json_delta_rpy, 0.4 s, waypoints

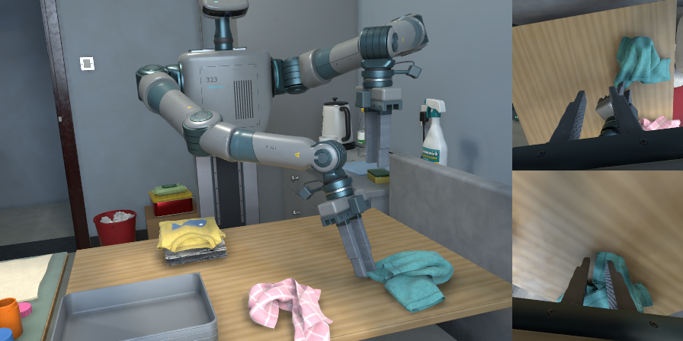R 782 170 20, 30 20 -93, -57 82 0, 27. L 694 241 240, 0 0 -100, 100 5 0, 41. Base. Camera 1679 -246 478, -95 20 -23, 21 98 -5

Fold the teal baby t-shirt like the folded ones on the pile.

{"right": {"position": {"x": 0.5, "y": 0.9, "z": -1.7}, "grip": 0.18}, "left": {"position": {"x": 0.1, "y": 0.0, "z": -0.1}, "rotation": {"roll": 0.1, "pitch": 0.0, "yaw": 0.0}}, "base": {"forward": 0.0, "left": 0.2, "turn_left": 0.0}}
